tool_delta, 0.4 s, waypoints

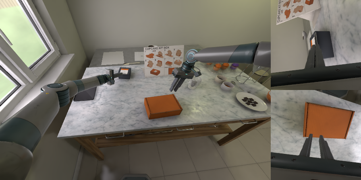R 273 517 524, -20 98 -4, -97 -21 -15, 24. L -140 588 812, 55 32 77, -3 93 -37, 0. Base. Camera 1578, 0 71 71, 100 0 0

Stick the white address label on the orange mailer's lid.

R500500500500500500500 L537458466499499500499 B500500500
